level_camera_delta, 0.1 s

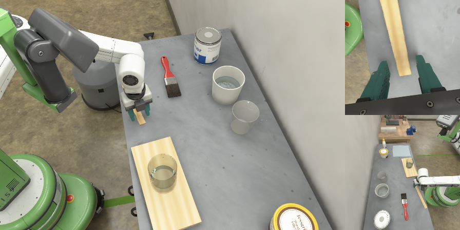R -123 844 579, 0 100 1, 91 -1 40, 46. Camera 872, 0 83 56, 100 0 0

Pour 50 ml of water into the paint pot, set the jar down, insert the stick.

R501515498500500500500
